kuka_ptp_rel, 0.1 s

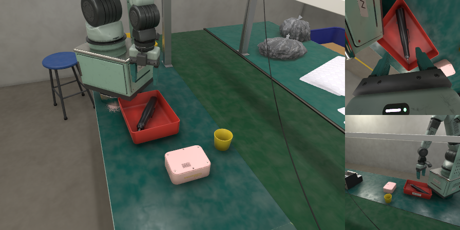R joints -73 20 -7 144 4 20 47, 108 213 187, -1 -8 -100, -27 96 -7, 68. Camera 778 655 628, -71 -35 -60, -44 90 0

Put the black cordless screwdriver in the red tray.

END
